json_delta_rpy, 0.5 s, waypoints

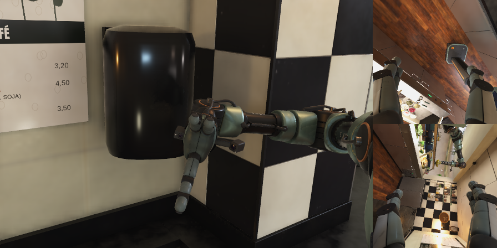R 381 -183 1388, -4 100 -4, -19 3 98, 126, tips 0 -75 146, 12 74 147, -12 74 147. L 324 497 1450, 0 0 -100, 0 -100 0, 126, tips 0 75 145, 12 -74 147, -12 -74 147. Camera 301 339 1606, 16 -95 -28, -98 -18 4

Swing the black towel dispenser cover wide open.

{"right": {"position": {"x": 2.0, "y": -49.2, "z": -20.4}, "rotation": {"roll": 32.9, "pitch": 7.2, "yaw": -6.0}, "thumb": {"thumb_x": 0.0, "thumb_y": 0.1, "thumb_z": 0.0}, "index": {"index_x": 0.0, "index_y": -0.1, "index_z": 0.0}, "middle": {"middle_x": 0.0, "middle_y": -0.1, "middle_z": 0.0}}, "left": {"position": {"x": -0.1, "y": 0.0, "z": -0.1}, "rotation": {"roll": 0.0, "pitch": -0.1, "yaw": 0.0}}}
